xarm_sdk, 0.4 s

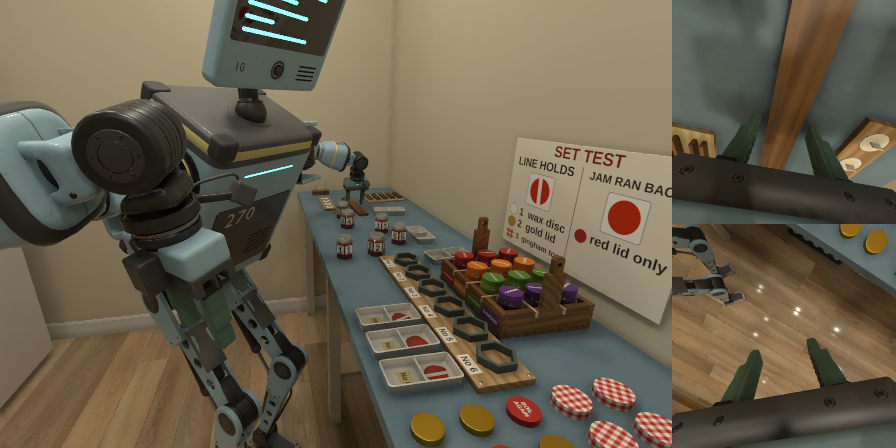R 406 -407 225, 2 19 -98, 99 -10 0, 55. L -18 808 25, -18 18 -97, -72 -69 1, 55. Base. Camera 706 -630 460, -47 82 -32, 87 49 -1
right.set_servo_cartesian([405.9, -406.8, 224.6, 180.0, -11.1, 84.1])
right.set_gripper_position(427)
left.set_servo_cartesian([-18.1, 808.5, 25.1, 179.4, 14.8, -46.3])
left.set_gripper_position(428)
base.move(0.0, 0.0, 0.0)

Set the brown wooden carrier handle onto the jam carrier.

right.set_servo_cartesian([405.8, -406.8, 224.6, 180.0, -11.1, 84.0])
left.set_servo_cartesian([-17.5, 808.2, 15.6, 179.4, 15.2, -45.9])
base.move(-0.1, 0.1, 0.0)
